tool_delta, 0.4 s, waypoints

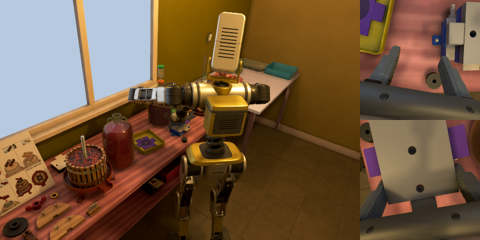R 88 895 1538, -26 90 -35, -80 0 60, 90. L 20 873 1382, -29 90 32, 74 0 67, 58. Base. Camera 999, 3 52 86, 100 -7 0

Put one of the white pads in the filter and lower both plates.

R488500527500500500489 L500500500 B500500500
